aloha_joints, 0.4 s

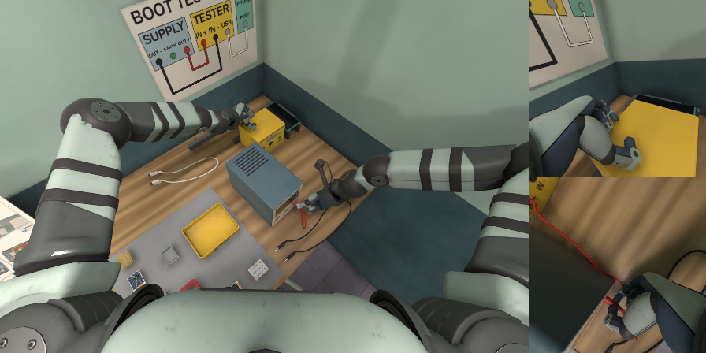R joints 99 45 47 118 29 -1 39, 373 -92 842, -26 85 -46, 35 -36 -87, 1, tips 15 29 91, 15 48 93, 6 37 53, -8 37 47. L joints 98 17 42 72 5 15 -4, 681 55 898, 20 -58 -79, -97 -22 -8, 23, tips 18 -12 90, 14 -58 91, 5 -37 62, -9 -34 55. Torso joints 755. Base. Head 1 60. Camera 120 1 1471, 50 1 -87, 2 -100 0
[1.706, 0.299, 0.739, 1.262, 0.085, 0.256, -0.066, 0.29, 0.018, -0.012, 0.090, 0.014, -0.058, 0.091, 0.005, -0.037, 0.062, -0.009, -0.034, 0.055, 1.733, 0.784, 0.813, 2.053, 0.500, -0.020, 0.681, 0.01, 0.015, 0.029, 0.091, 0.015, 0.048, 0.093, 0.006, 0.037, 0.053, -0.008, 0.037, 0.047, 0.755, 0.000, 0.000, 0.000, 0.024, 1.047]

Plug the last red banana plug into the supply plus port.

[1.694, 0.293, 0.736, 1.256, 0.083, 0.264, -0.069, 0.30, 0.015, -0.010, 0.090, 0.014, -0.058, 0.091, 0.005, -0.037, 0.062, -0.009, -0.034, 0.056, 1.779, 0.846, 0.788, 2.066, 0.519, -0.062, 0.643, 0.16, 0.014, 0.020, 0.090, 0.014, 0.057, 0.091, 0.006, 0.037, 0.058, -0.008, 0.035, 0.052, 0.754, 0.000, 0.000, 0.000, 0.023, 1.045]
